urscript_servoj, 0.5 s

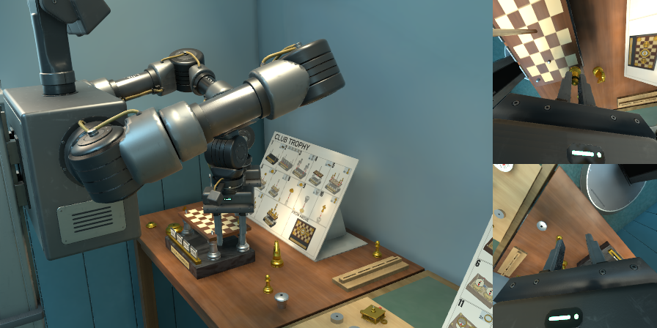R joints 110 13 -111 137 -65 1 153, 350 -120 172, 0 0 -100, -84 54 0, 40. L joints 102 8 -109 104 -70 8 66, 474 60 151, 0 0 -100, 87 -49 0, 13. Torso joints 735. Base. Camera -112 -1057 674, 46 84 -30, 87 -49 -4
servoj([1.9138, 0.2339, -1.9398, 2.3974, -1.1324, 0.0213, 2.6781]) # right
rq_move(162) # right
servoj([1.7861, 0.1370, -1.9106, 1.8133, -1.2179, 0.1353, 1.1569]) # left
rq_move(225) # left
set_torso([0.735])
set_base([0.000, 0.000, 0.0000])

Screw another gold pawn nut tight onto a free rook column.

servoj([1.9131, 0.2357, -1.9404, 2.3942, -1.1322, 0.0225, 2.6733]) # right
servoj([1.7696, 0.1301, -1.9208, 1.8034, -1.2128, 0.1129, 1.1532]) # left
rq_move(255) # left
set_base([0.000, 0.000, 0.0005])
